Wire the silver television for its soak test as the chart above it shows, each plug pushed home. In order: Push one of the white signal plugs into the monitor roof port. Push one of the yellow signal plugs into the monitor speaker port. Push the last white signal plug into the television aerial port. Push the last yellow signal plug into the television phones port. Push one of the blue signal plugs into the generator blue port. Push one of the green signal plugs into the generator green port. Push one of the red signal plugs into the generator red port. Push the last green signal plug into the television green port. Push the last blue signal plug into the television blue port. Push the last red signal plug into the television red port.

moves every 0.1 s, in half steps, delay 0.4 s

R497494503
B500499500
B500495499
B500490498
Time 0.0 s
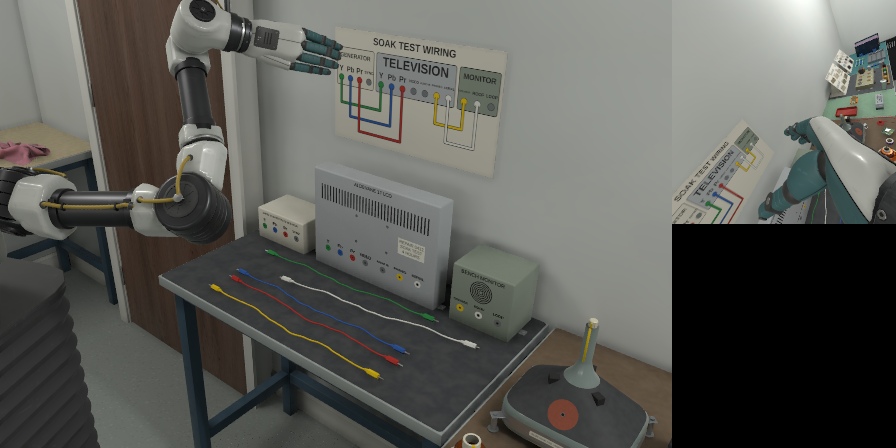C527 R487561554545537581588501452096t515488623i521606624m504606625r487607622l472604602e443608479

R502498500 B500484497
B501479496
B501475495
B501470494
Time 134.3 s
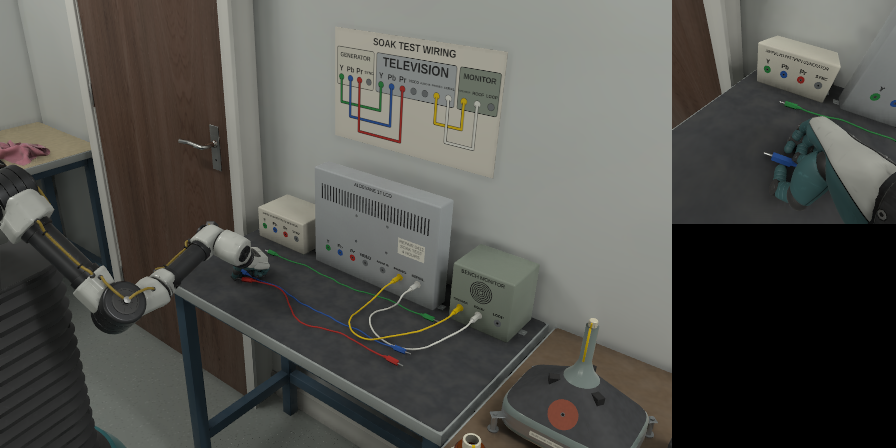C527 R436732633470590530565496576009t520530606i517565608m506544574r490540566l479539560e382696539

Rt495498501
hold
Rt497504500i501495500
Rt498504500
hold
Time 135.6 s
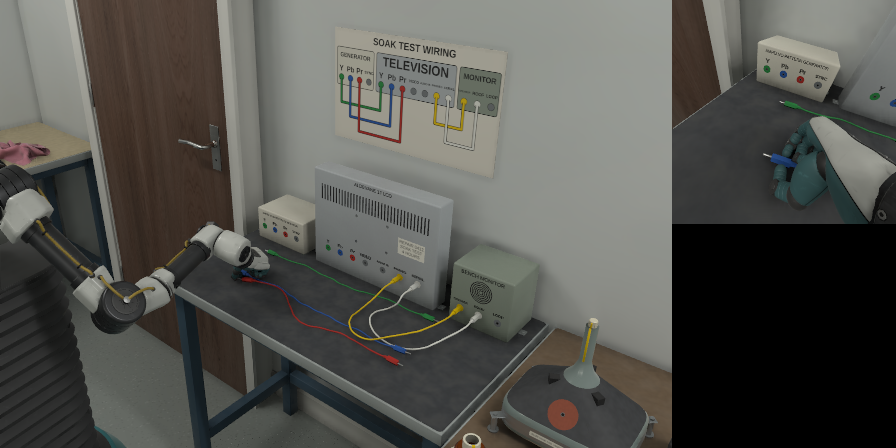C527 R436732633470590530565496576006t520530606i518557608m506544575r490540566l479539560e382696539

Rm500500497r500500497l501501497
Rt501523485m500500497
R498494500i505479484m500500497r500500497l500500498
R498486500
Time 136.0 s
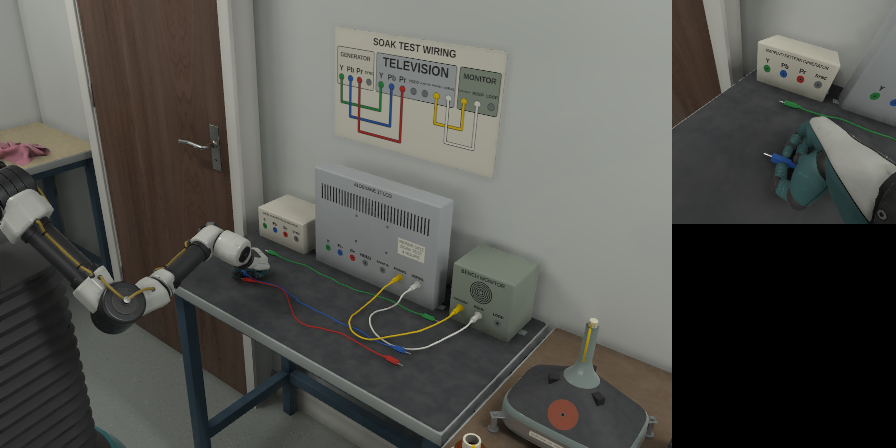C527 R436732633470590530565496576001t520533605i519555606m506544572r490540563l479539557e382696539

R496472501t501523484m500500497r500501497l500500498
R496458501t501521486i505480485m500500497l500501498
R498452502500500500500t500517490i504483488r500501497l500501498
R498456500t500512493i503486491m500500497l500501498
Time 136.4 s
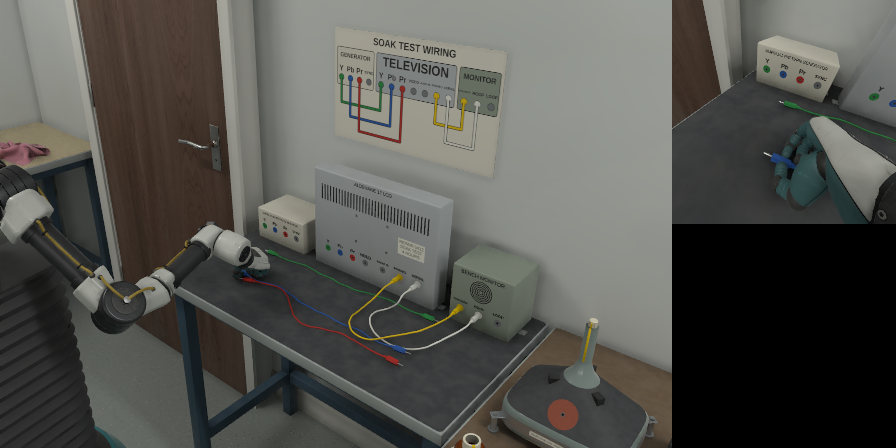C527 R436732633470591530565496576000t520535606i519555607m506544567r490540560l479540554e382695539

R496472499t499509495i502489493r500501498
Rm500501498l500501499
Rr499502500
hold
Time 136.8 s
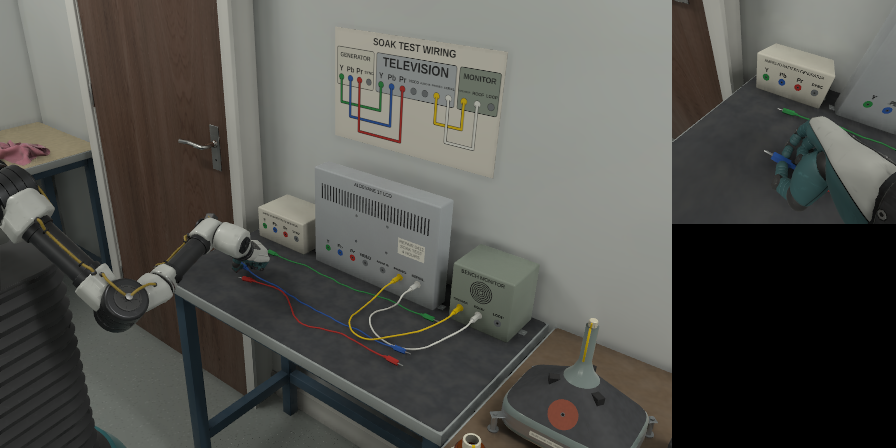C527 R436724633470590530565496576000t519535606i519556608m506544564r490541557l478541551e385692537

Rt502510494
R498496502
R492494506500506500500t503510493m500500501
R485492511498514500500
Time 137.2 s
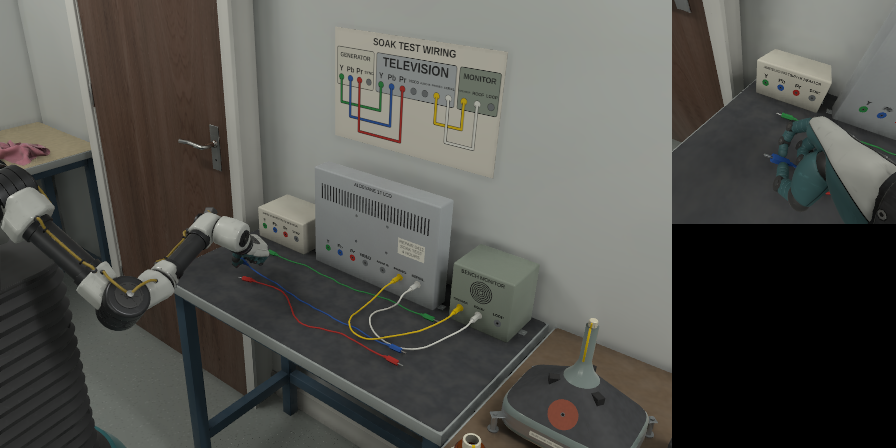C527 R436722633470590530565496576000t517534606i525554608m506545562r490542555l478542550e386691537

R473488521498522500500
R463484527498530500500t504511494i496489493l500500501
R460480532496536499500t504512493i496488492
R460480534496538501500t505515491i498486490
